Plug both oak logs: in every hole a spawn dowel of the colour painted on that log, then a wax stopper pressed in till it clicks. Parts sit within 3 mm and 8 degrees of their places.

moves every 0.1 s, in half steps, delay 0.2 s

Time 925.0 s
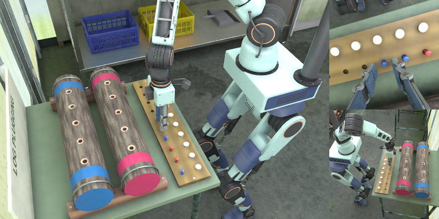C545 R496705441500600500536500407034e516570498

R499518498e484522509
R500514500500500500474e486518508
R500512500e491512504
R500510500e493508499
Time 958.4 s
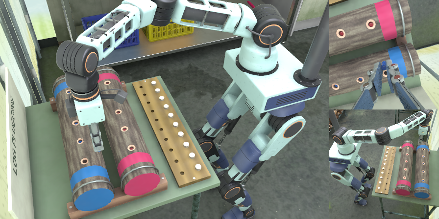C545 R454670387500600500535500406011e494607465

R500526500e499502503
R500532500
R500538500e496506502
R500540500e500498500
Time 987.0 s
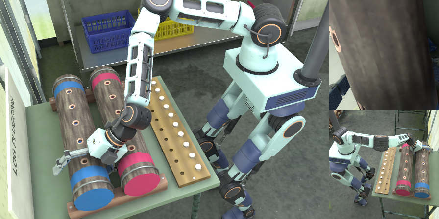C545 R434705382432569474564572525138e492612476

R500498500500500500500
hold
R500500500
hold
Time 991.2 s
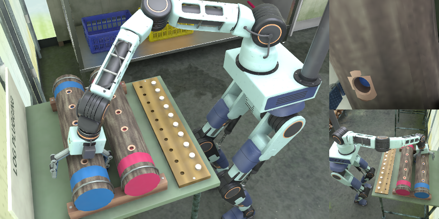C545 R432713391472595489589530534138e491617473

R505492507504500490500
R508484503504500490500
R514472503503500492500
R515462505503500492500
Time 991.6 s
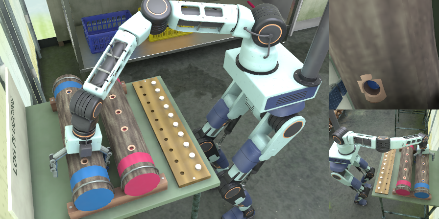C545 R433711392480598492591522535138e491618471

R513450505
R510442502501500497500
R512434504
R513428505
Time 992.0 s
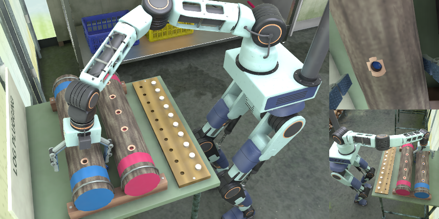C545 R436700393483598493592518536138e492612472

R513422505
R514424507501504502500
R510442504498516501500
R505462502498530496460
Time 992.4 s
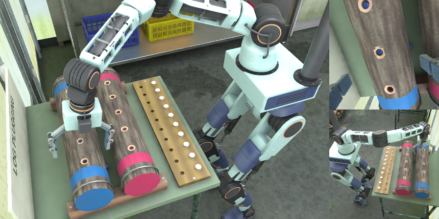C545 R439684394482598494592519535138e494602475

R504474500500536494460
R507478501500536494460
R509480505498536494460
R511486506498536494460
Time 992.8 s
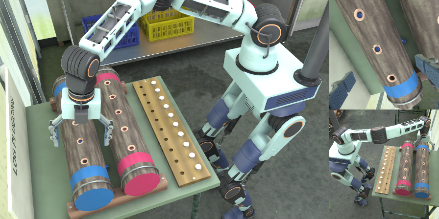C545 R441677395484599497598516511112e496598473

R511490506500536496460
R513492505500536496460
R513494505498536496471
R516496507498536494500
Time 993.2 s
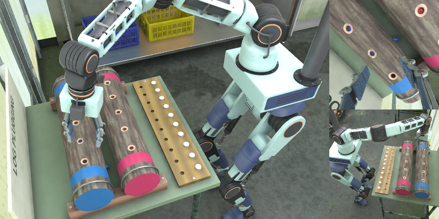C545 R443674396487599500598513483054e497596472

R516500508498534494500
R516502508498536494500
R516506508500536494500
R514508507500536496500
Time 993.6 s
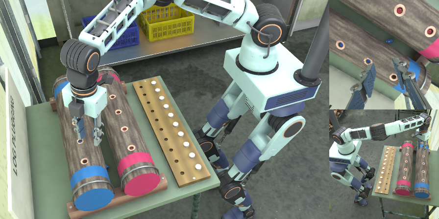C545 R447674398491600501590508457040e498594472

R516510507498536496500
R516510507498536494500
R514514507498536494500
R514516507500536494500
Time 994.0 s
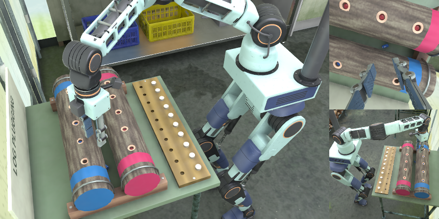C545 R450676399495600503575505434040e498594473

R513516505500536494500
R510518504498536494500
R509520505498534496500
R508520503498534496500
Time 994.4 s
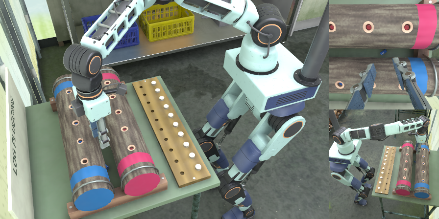C545 R453680401500600502554502416040e498594473

R506520500498526496500
R503520501499514498500
R501512502499506498500
hold
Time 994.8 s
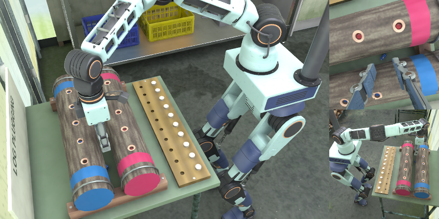C545 R454684401503600501537500407040e497595474

R500500500
hold
R500502500
R501512502499498503500
R502524506500500504500
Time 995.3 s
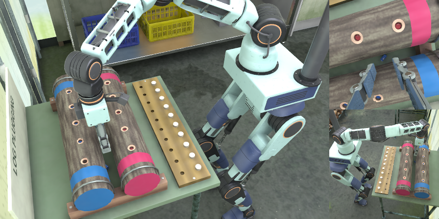C545 R454685401503600501536500407040e497596474

R501538508499500507500
R500552506496500510500
R500562504496500510500e498504512
R499566503496500510500
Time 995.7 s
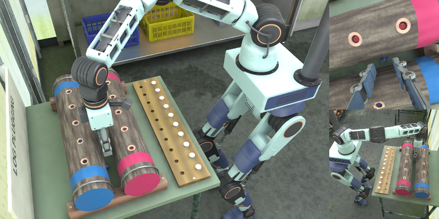C545 R454693403498600500536500407040e496597477

R495564498496500510500
R493558499495500513500
R492548497495500513500
R492538497495500513500
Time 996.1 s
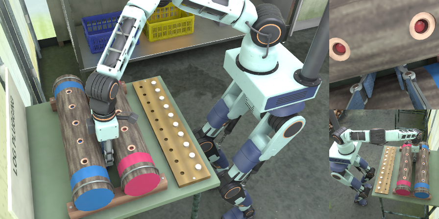C545 R453707403490599496536500407040e495599477

R492530497496500510500
R495522498497500508493e495514504
R497512497
R497506499
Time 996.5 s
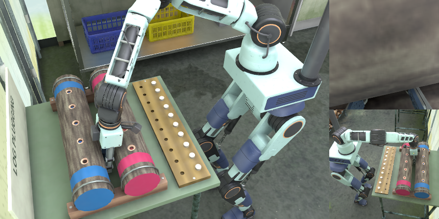C545 R452714402482598493536500407038e495601477

hold
hold
R501500502500500500495
hold
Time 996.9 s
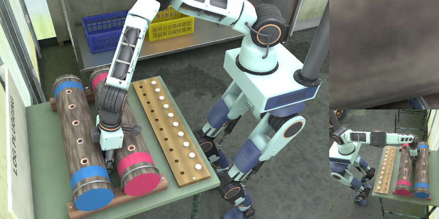C545 R452715402481598493536500407033e494602478

hold
R500500500500500500495
hold
hold
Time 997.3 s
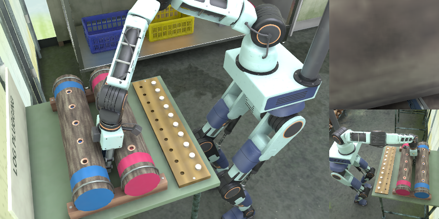C545 R452715402481598493536500407025e494602478

hold
R499500498500500500497
hold
R500500500
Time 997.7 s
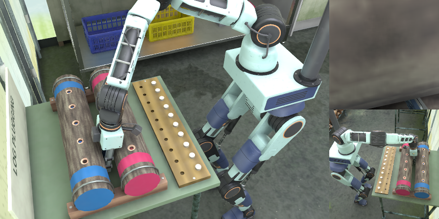C545 R452715402481598493536500407020e494602478

R500500500500500500496
hold
R500500500500500500497
hold
